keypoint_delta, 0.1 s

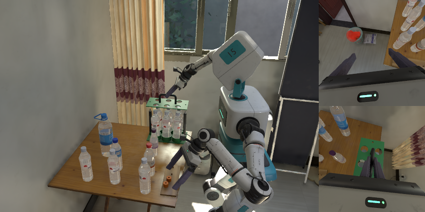R 48 852 1778, -59 79 17, 19 -8 98, 13. L 54 917 1038, -57 82 -10, -17 0 99, 128. Base. Camera 1876, 0 46 89, 100 1 0

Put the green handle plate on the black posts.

R497499502503499513498501488 L502500498 B496500504
